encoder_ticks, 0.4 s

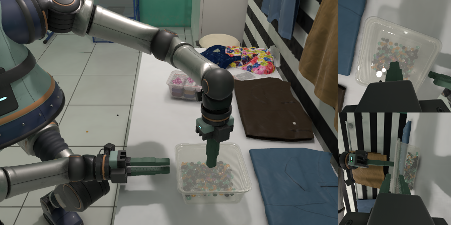R joints 51 -11 -117 68 -54 -54 -146, 408 257 68, 68 74 0, -1 0 -100, 18. L joints 54 49 -51 83 66 -96 5, 491 341 81, 1 1 -100, -33 -94 -1, 0. Torso joints 47. Camera 840 -161 656, -58 58 -57, 71 71 0
2630,1924,717,2824,1435,1432,390,18,2663,2602,1465,2988,2794,956,2108,0,47

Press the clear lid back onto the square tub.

2632,1926,719,2830,1438,1431,386,18,2679,2607,1472,3004,2804,925,2117,0,46
